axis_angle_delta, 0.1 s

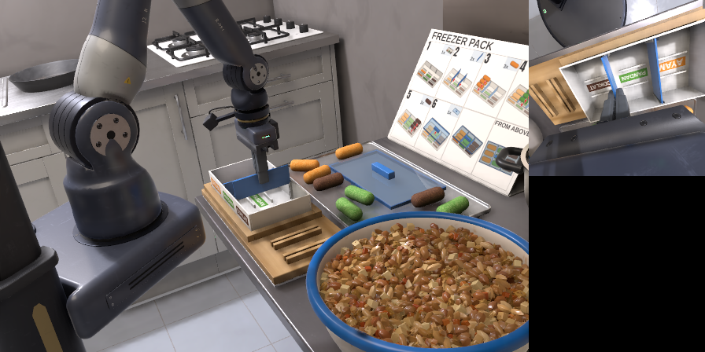R 363 -86 862, 0 0 -100, 55 83 0, 2. Base. Camera -454 -709 1347, 72 55 -43, 54 -83 -14

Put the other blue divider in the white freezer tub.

position: 0.0 0.0 -0.6; gripper: 0.0
base: 0.0 0.0 0.0
